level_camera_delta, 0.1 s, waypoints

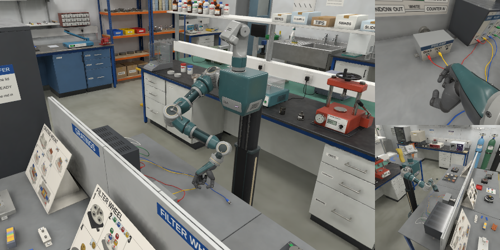R 89 879 1139, 5 89 -46, -98 13 14, 12, tips 18 28 106, 18 66 108, 6 43 74, -10 40 64, -22 40 58. Base. Camera 946, 0 42 91, 100 -1 0

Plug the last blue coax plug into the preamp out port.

R560509501500464507501t500500500i500500500m500500501r500500502l501500501 B500500500
